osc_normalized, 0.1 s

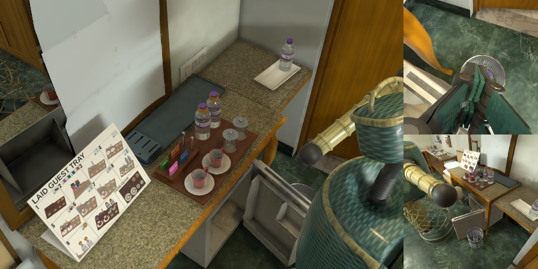R 480 -405 665, 30 -44 -85, -94 -31 -18, 0. Base. Camera -105 762 2178, 50 -46 -74, -68 -74 0

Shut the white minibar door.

[-0.083, -0.043, -0.120, 0.000, 0.000, 0.000, 1.00, 0.000, 0.000, 0.000]
